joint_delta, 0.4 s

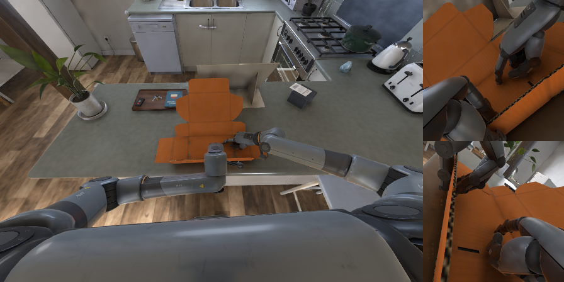R joints 21 64 -56 109 74 -21 -25, 490 -161 -5, 11 17 -98, 51 84 21, 0, tips 36 77 94, 30 113 119, 6 40 65, -13 37 59. L joints 30 25 -79 111 -4 -85 86, 413 -55 35, 1 0 -100, -100 6 -1, 0, tips 17 -30 122, 23 -44 123, 6 -44 121, -12 -44 120. Torso joints 810. Base. Head -4 57. Camera 117 -5 651, 54 -3 -84, -7 -100 0

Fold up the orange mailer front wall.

R505487493489471480523500t500500500i499494502m500500500r500500500 L501499504499509501497500t500501500i500498500m500499500r500498500 B500500500
